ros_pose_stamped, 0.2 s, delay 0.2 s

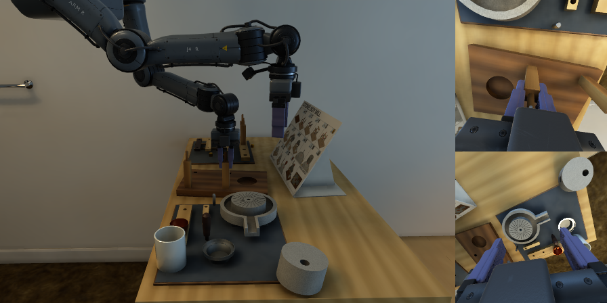R 631 -119 314, 0 0 -100, 0 -100 0, 94. L 432 104 115, 0 0 -100, -99 -15 0, 23. Base. Camera 700 -951 528, -23 92 -32, 97 24 -1
right_pose: {position: {x: 0.6308, y: -0.1194, z: 0.3137}, orientation: {x: 1.000, y: 0.000, z: 0.000, w: 0.000}}
right_gripper: {position: 0.0940}
left_pose: {position: {x: 0.4316, y: 0.1043, z: 0.1146}, orientation: {x: 0.759, y: -0.651, z: -0.001, w: 0.001}}
left_gripper: {position: 0.0228}
base: {forward: 0.0000, left: 0.0000, turn_left: 0.000}

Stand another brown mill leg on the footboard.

right_pose: {position: {x: 0.6308, y: -0.1194, z: 0.3138}, orientation: {x: 1.000, y: 0.000, z: 0.000, w: 0.000}}
left_pose: {position: {x: 0.4315, y: 0.1044, z: 0.1136}, orientation: {x: 0.759, y: -0.651, z: 0.000, w: 0.001}}
left_gripper: {position: 0.0348}
